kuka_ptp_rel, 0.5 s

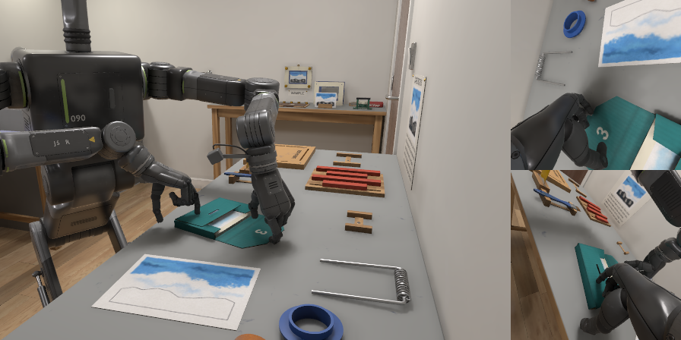R joints 79 24 -93 116 48 -51 33, 377 79 830, 9 7 -99, 38 92 10, 49, tips 15 3 124, 15 91 125, 6 44 75, -10 40 66, -21 39 59. L joints 88 34 -93 81 72 -77 38, 549 193 819, -39 17 -90, -90 11 42, 38, tips 15 -11 113, 14 -84 114, 6 -44 74, -9 -40 66, -22 -39 59. Torso joints 241. Base. Camera 1109 -300 1177, -73 62 -29, 64 77 0

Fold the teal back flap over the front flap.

R: GRIP(45.5)
R: SET_index({index_x 1.0, index_y 0.3, index_z 0.2})
L: PTP_REL {A1 1.80, A2 0.74, A3 1.05, A4 1.75, A5 1.07, A6 -2.43, A7 0.26}
L: GRIP(37.7)
L: SET_index({index_x 0.7, index_y 1.4, index_z 0.2})
